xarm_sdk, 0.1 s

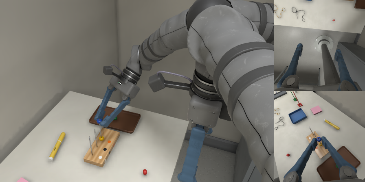R 668 -235 110, 51 50 -70, 70 -72 0, 16. L 414 38 305, 0 0 -100, -37 -93 0, 124. Camera 520 381 724, 4 -79 -62, -100 -5 0
right.set_servo_cartesian([667.6, -235.3, 110.1, 179.7, -45.4, 44.5])
right.set_gripper_position(112)
left.set_servo_cartesian([414.3, 37.8, 305.3, 179.9, 0.0, -21.7])
left.set_gripper_position(850)

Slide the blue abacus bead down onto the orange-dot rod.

right.set_servo_cartesian([667.6, -235.3, 101.1, 179.7, -45.4, 44.4])
right.set_gripper_position(65)
